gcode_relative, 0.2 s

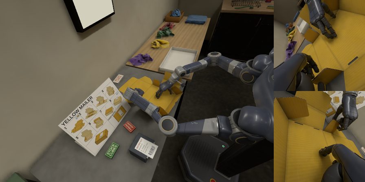R 543 -14 14, 3 3 -100, 59 81 4, 96, tips 15 -15 121, 24 106 124, 7 106 125, -10 40 66, -21 39 60. L 677 161 53, 26 -4 -97, 1 100 -3, 14, tips 17 -27 106, 17 -67 108, 6 -43 74, -10 -40 66, -21 -39 59. Base. Camera 250 651 834, 46 -52 -72, -80 -59 -8

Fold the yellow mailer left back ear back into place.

T1 G91 G1 X0.0 Y0.0 Z0.0 A0.0 B0.0 C0.0 S92.1
T2 G91 G1 X0.2 Y0.1 Z-0.9 A0.0 B0.0 C0.0 S14.1
